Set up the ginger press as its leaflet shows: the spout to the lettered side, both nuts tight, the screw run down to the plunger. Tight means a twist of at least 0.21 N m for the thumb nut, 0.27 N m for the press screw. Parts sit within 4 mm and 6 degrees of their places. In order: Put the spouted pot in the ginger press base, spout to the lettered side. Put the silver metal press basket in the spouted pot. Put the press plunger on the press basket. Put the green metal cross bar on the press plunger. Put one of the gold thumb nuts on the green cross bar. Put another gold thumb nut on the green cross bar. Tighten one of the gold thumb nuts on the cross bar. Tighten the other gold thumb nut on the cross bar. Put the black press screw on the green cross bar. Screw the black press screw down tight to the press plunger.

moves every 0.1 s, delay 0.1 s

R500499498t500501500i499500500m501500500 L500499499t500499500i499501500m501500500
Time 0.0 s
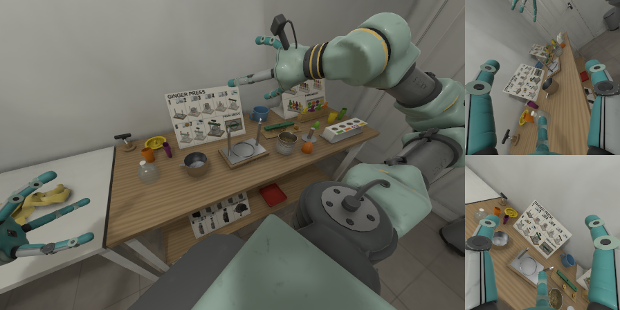C544 R511531363436533570573495569142t500418647i571541647m429541647e610545315 L407579293573507568564528428142t500582647i571459647m429459647e369581183 E454543

R499500499498500498500t500505500i496498500m504498500 L500499498499500502500t500491500i492505500m508505500
R496501500495501496500 L499499496498499506500t500488500i490506500m510506500
R491503502491502492500t500504500i496498500m504498500 L498498495497499510500t500489500i490506500m510506500
R487505503487503489500t500506502i492495503m508495503 L497498495497498512500t500492500i491505500m509505500
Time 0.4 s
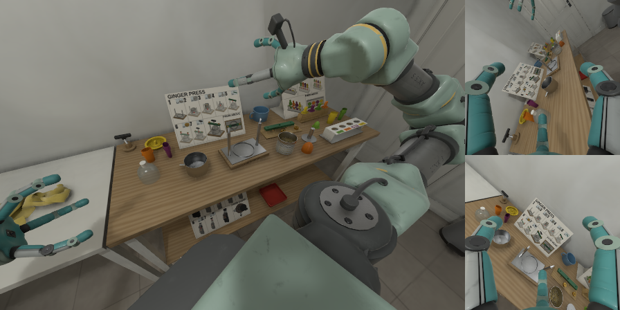C544 R510532364439539569573495568138t500423647i566539647m434539647e607543320 L407579292572512568562531428125t500571647i561465647m439465647e368578182 E454543

R486506504487504488500t500501500i499499500m501499500e447506566 L497499495497499511500t500494500i490505500m510506500
R488507503488504491500t500505501i492495502m508495502e437522570 L497499496497499510500t500495500i490505500m510506500
R491507502490503494500t500497499i504502499m496502499e435529562 L497499496497499509500t500495500i490505500m510505500
R492506501491503495500t500504501i495497501m505497501e443521546 L499499496497499508500t500493500i490506500m510506500
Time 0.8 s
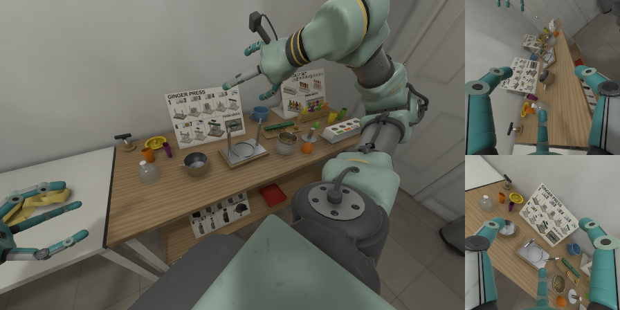C544 R506535365447555564575496566127t500427648i561535649m439535649e588548341 L406580291569524568559535428104t500564647i550471647m450471647e367573180 E454543

R492505500491502494500t500497499i505503498m495503498 L500498495497499509500t500492500i490506500m510506500
R488506501489504491500 L500498494496500512500t500492500i490506500m510506500e495469498
R483510503486505488500e463481519 L497498492495500517500t500492500i490506500m510506500e494449498
R477513505483507487500e463475517 L495499491494499520500t500492500i490506500m510506500e495432498
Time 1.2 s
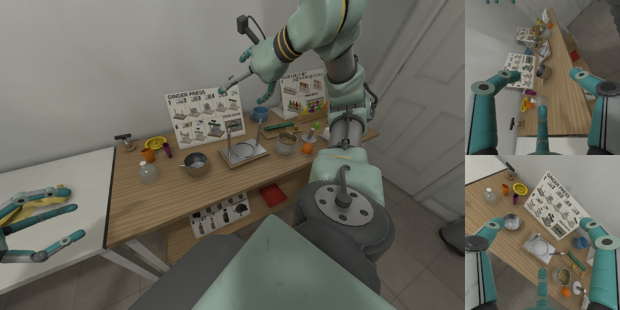C544 R502538366455568558577498564134t500425647i565537647m435538647e574548351 L405580290565536567555540426080t500554647i539477647m461478647e365563180 E454543

R474515507482508487500e465473514 L494499491494499522500t500491500i496503500m505503500e500426499
R470519508482509487500e464475512 L494500490494500522500t500490500i495503500m505503500e504426502
R466523510483510488500e461479512 L494500490494500522500t500488500e509428505
R460528512484512491500e458486512 L493500489493501522500t500498499i496502499m504502499e512432508
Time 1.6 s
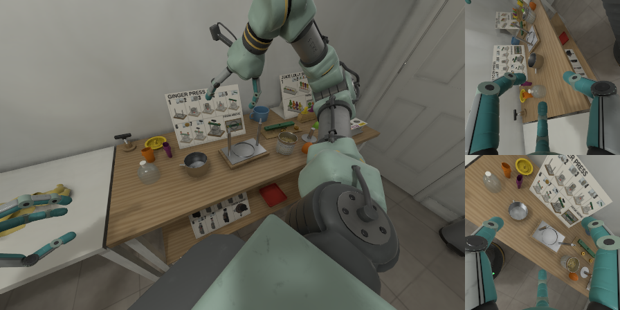C544 R492545369472585544583498556136t500424647i566538647m434538647e562538355 L403581287553555565544548424062t500543647i533481647m468482647e366538179 E454543

R454533514486514495500e456493512 L493500489493501522500t500491498i486508496m514508496e516433510
R451539514490515500500e459503511 L492500488493502522500t500498500i499501500m501501500e519437512
R450544514493515505500e465511510 L492501487494503522500t500490498i491505497m509505497e522441513
R453548512495515508500e472518508 L492501486494504522500t500499501i506496502m493496502e523447513
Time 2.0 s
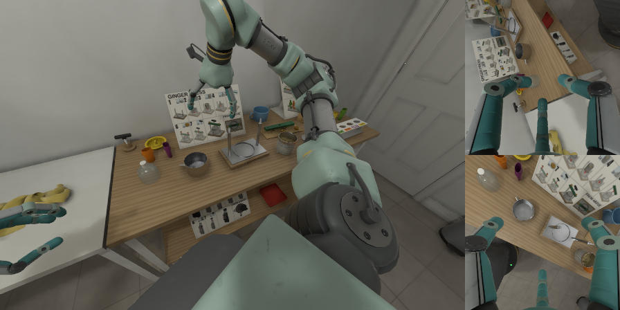C544 R478556373481591536590502543136t500424647i566538647m434538647e551537358 L400582284539570560531551420048t500537646i526485645m475486645e370521181 E454543

R457551511496514510500e475526508 L492501485494505522500i505497501e524453513
R462555510497514510500 L490501484494507522500
R467559509496514510500 L489502483494508521500
R472562507495515508500 L487503483495510520500e511483503
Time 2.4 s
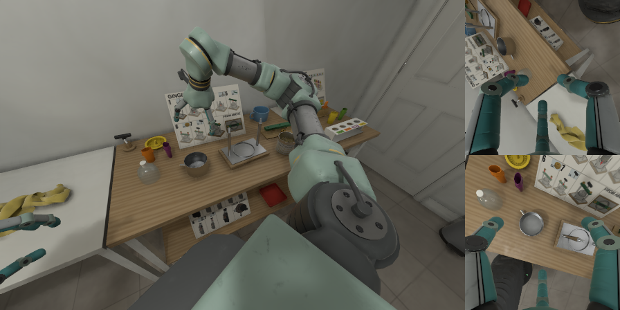C544 R462577378478591535596514524136t500424647i566538647m434538647e540547361 L396583278521583552509551414055t500536647i530482646m469482647e380501184 E454543

R476563506492515506500 L486503482495511520500e506491499
R481562505489514502500 L486503481494511519500e502497497
R485560504486513499500 L486503480494511519500e502498497
R490554503484512495500 L487504480494511519500e501499497
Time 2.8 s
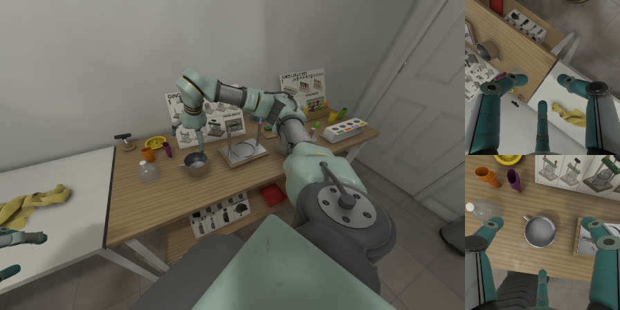C544 R455596380479594529598520507136t500424647i566538647m434538647e536558361 L391585272509589545490546412056t500536647i531482646m469482647e382499183 E454543

R493548502483512492500 L487505480494512519500e500501496
R496540501483510489500 L486505479493512518500e499502496
R497535501483509488500 L486505479493513517500e499503496
R498528500487506490500 L486504480492513517500e499502498
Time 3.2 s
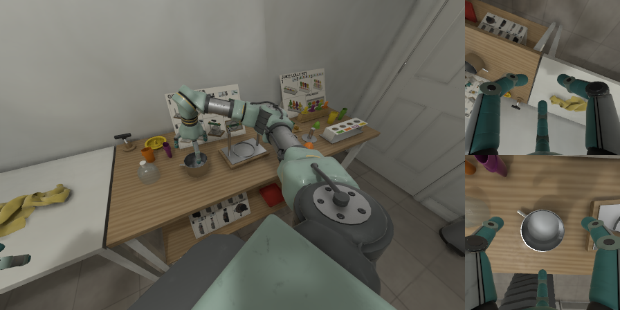C544 R453614380492599511599509490136t500424647i566538647m434538647e527566361 L386587265495592538468535412056t500536647i531482646m469482647e382499181 E454543

R499522499491504494500 L487504480491512517500e499502501
R501514499496502497500 L488504482490511517500e499500505
R502507499498501499500 L490503483490510517500e500499508
L492503487491508515500e498500509
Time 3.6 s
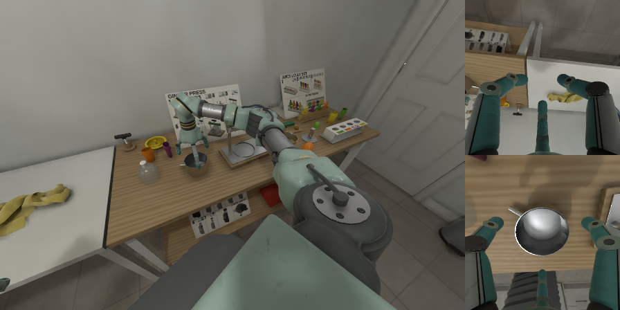C544 R453621380500600500599500485136t500424647i566538647m434538647e521568360 L380589258480594529448515416056t500536647i531482646m469482647e383499180 E454543

L494502490493506512500e497502509
L496501493495503507500e496503507
L498500496
L500499498499500501500
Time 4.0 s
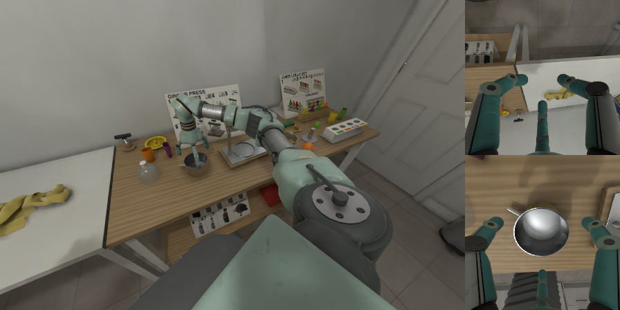C544 R453622380500600500599500485136t500424647i566538647m434538647e520568360 L378590255471593524443503418056t500536647i531482646m469482647e382500181 E454543

L501499499
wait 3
R501498499
R501497498 L501498498
hold
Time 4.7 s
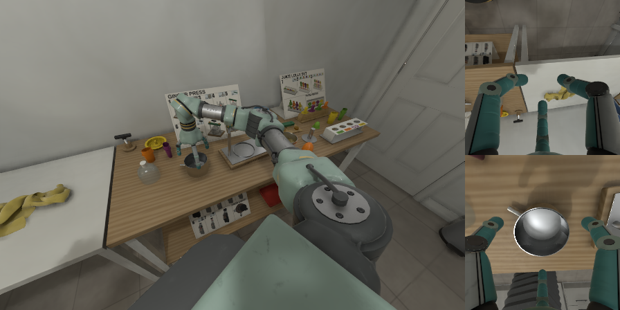C544 R453622380500600500599500485136t500424647i566538647m434538647e520568360 L378590255471593523443503418056t500536647i531482646m469482647e382500182 E454543

hold
hold
hold
R501505500t500503500i497498500m503498500
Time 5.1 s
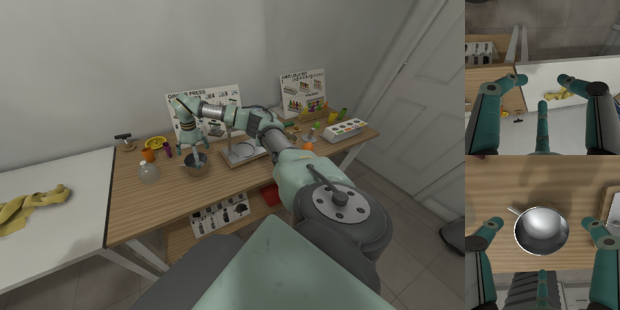C544 R453622380500600500599500485136t500424647i566538647m434538647e520568360 L378590255471593523443503418056t500536647i531482646m469482647e382500181 E454543

R501512501t500505500i496498501m504498501
R501522500t500511502i488493503m512493503
R500527500t500501501i497499501m503498501
R500528499t500505501i491495501m509495501
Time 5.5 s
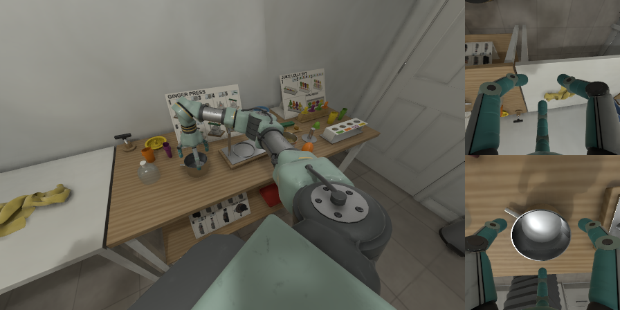C544 R453628380500600500599500485119t500432648i558534649m442533649e520572359 L378590255471593523443503418056t500536647i531482646m469482647e382500181 E454543

R500522500t500497499i502501499m498501499
R501513499t500504500i495497500m505497500
Rt500495498i507504498m493504498
Rt500496499
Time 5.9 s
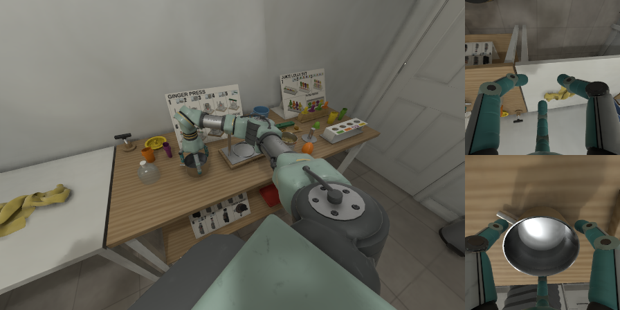C544 R453634380500600500599500485116t500432648i556533648m444532648e520575358 L378590255471593523443503418056t500536647i531482646m469482647e382500181 E454543

hold
hold
Rt500508500i497498500m503498500
Rt500516500i490494500m510494500
Rt500514500i490494500m511494500
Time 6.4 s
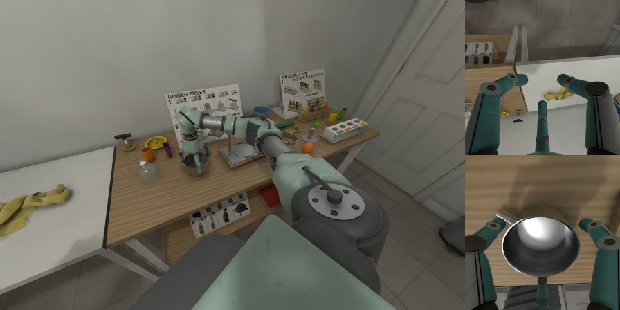C544 R453634380500600500599500485124t500431647i561535647m439535647e520575358 L378590255471593523443503418056t500536647i531482646m469482647e382500181 E454543

Ri490494500m510494500
Rt500495501i499499501m501499501
Rt500503501i488493501m512493501
Rt500514501i476486500m524486500
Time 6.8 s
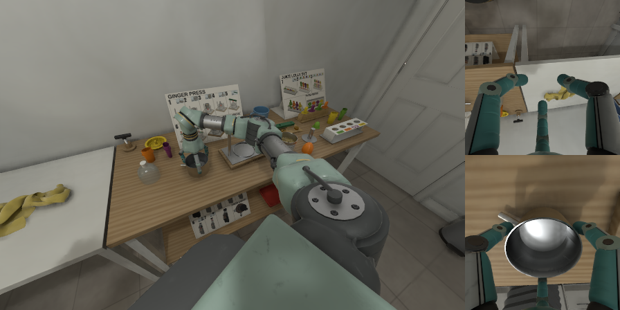C544 R453634380500600500599500485108t500438648i553530647m446531647e520575358 L378590255471593523443503418056t500536647i531482646m469482647e382500181 E454543

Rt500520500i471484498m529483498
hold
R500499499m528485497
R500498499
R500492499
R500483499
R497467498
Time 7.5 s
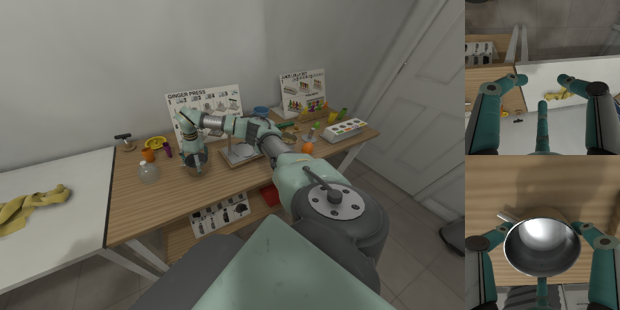C544 R453633380500600500599500485103t500440648i552528648m448529647e520574358 L378590255471593523443503418056t500536647i531482646m469482647e382500181 E454543

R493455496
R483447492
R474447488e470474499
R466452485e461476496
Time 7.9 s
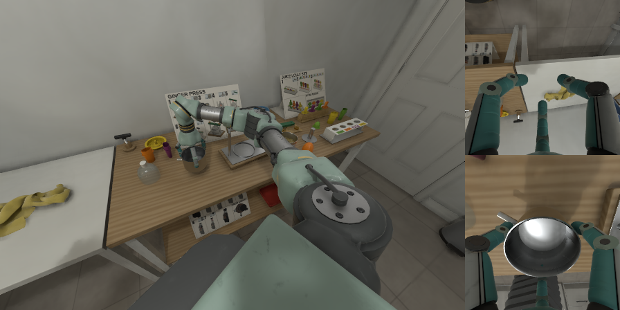C544 R449619379500600500599500485103t500440648i552528648m448529647e516565359 L378590255471593523443503418056t500536647i531482646m469482647e382500181 E454543

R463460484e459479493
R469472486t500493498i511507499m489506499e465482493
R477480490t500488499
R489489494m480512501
